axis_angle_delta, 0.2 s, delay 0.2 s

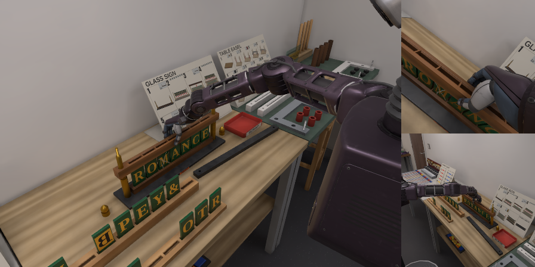R 663 -171 128, 0 20 -98, 100 0 0, 24, tips 13 20 104, 17 57 105, 4 56 105, -10 55 102, -23 55 92. Base. Camera 85 403 729, 50 -65 -58, -80 -60 -1

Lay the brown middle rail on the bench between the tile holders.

position: 0.0 0.0 0.7; rotation: 0.05 0.00 -1.00 0.4; gripper: 0.9; thumb: 0.5 3.7 -1.8; index: 0.0 -2.1 -0.8; middle: 0.0 -1.0 -0.4; ring: 0.1 -0.6 -0.2; little: 0.0 0.0 0.0
base: 0.0 0.0 0.0
